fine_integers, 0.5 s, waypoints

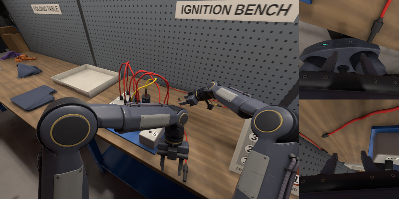R 693 -212 954, 55 47 -69, -77 60 -21, 55. L 280 -81 924, -42 3 -91, -21 -98 6, 54. Base. Camera 60 -1 1433, 80 1 -60, 1 -100 0
69312,-21237,95381,-11203,20547,2034,5518,28028,-8088,92441,30367,-3430,-6681,5421,0,0,0

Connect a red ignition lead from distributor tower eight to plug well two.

81220,-22442,94042,-5693,21446,2277,5518,31112,-15160,93614,29254,566,-11200,5421,-9,-11,3
